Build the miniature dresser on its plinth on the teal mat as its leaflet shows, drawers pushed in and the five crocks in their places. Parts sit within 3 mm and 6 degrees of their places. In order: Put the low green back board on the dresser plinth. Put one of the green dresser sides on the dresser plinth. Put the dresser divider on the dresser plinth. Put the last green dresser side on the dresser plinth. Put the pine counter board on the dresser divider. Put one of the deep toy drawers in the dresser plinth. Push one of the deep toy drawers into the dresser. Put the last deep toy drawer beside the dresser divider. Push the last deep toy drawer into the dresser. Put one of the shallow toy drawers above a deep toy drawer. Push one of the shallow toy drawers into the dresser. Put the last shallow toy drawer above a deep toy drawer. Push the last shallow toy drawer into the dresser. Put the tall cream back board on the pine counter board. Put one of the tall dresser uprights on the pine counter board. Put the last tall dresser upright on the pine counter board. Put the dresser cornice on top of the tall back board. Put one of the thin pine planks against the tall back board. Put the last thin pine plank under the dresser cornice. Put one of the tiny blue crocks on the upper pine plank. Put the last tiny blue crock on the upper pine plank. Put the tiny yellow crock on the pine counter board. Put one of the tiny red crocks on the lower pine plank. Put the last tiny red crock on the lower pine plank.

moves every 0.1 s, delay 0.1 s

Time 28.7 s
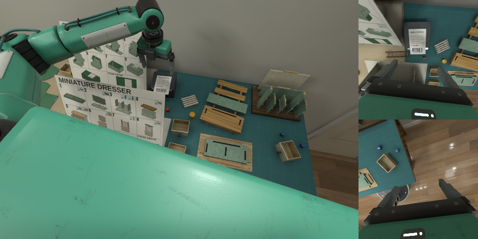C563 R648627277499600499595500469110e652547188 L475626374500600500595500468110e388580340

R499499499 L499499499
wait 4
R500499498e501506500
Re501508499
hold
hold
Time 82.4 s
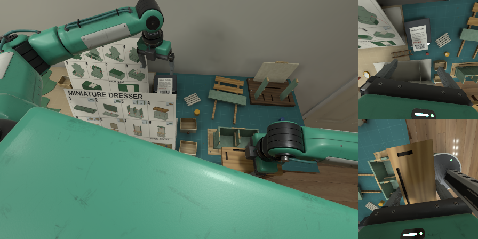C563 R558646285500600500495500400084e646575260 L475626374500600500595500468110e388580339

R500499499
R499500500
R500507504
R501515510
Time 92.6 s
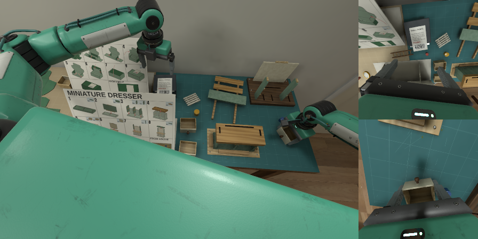C563 R621681324500600499469501595076e648586245 L474626373500600500595500468110e388580339

R498465498500499500500
R497454498500494500500
R495445497500487500500e508477494
R490442494500481500500e508474494
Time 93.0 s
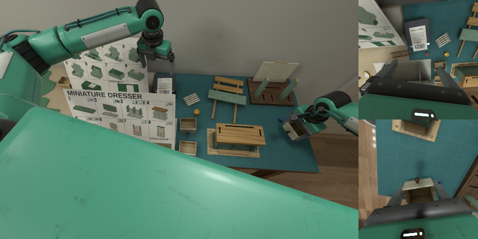C563 R620662324500600500459500591076e651578241 L474626373500600500595500468110e388580339

R481445489500475500500
R470454483499471500500
R459467477499470500500
R451480473500470500500
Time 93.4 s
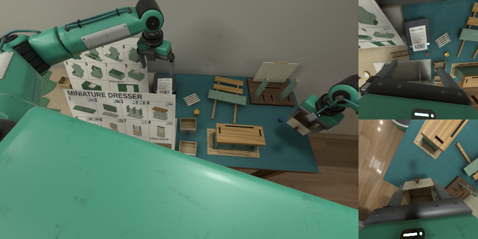C563 R607643317500600500426500567076e654570238 L475626374500600500595500468110e388580339

R447491471500471500500
R446498470499473500500
R445502470499475500500e494507520
R447504471500477500500
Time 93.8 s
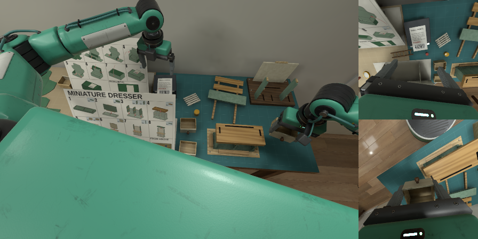C563 R584641304501600500405501531076e652572243 L475626374500600500595500468110e388580340

R452507473500479501500
R462511478500485501500
R475513486500491500500
R487511492500496500500
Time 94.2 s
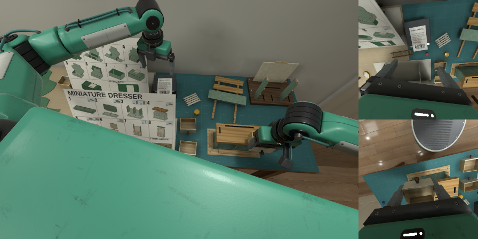C563 R568645295500600500400500508076e648578251 L475626374500600500595500468110e388580339

hold
R499500498
hold
hold
R500507489
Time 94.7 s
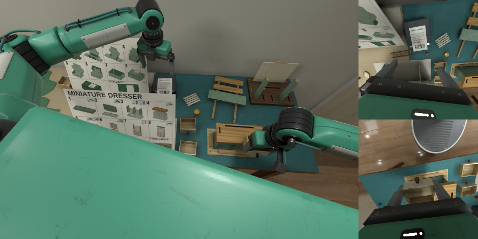C563 R566646294500600500400500507076e648579251 L475626374500600500595500468110e388580339

R500517479
R501530478e501511487
R501542482e499515489
R502551490e495520493
